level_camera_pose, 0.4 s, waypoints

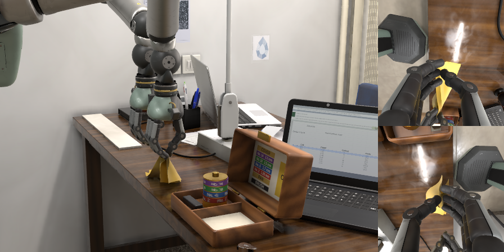R -61 420 1425, -1 100 0, -92 -1 -39, 1, tips 0 -8 144, 23 9 145, 0 10 147, -23 7 146. L -120 423 1564, -1 100 -1, 92 1 38, 0, tips 0 7 145, 23 -3 146, 0 -8 147, -23 -2 146. Base. Camera 529, 0 24 97, 100 0 0
R485605606499600500408499461001t500500500i500500500m500500500r500500500 L470606641499600499592501538000t500500500i500500500m500500500r500500500 B500500500

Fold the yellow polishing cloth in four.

R485605606499600500408499461000t500502499m500497499r500501500 L470608640t500501499i500496500m500499500r500496500
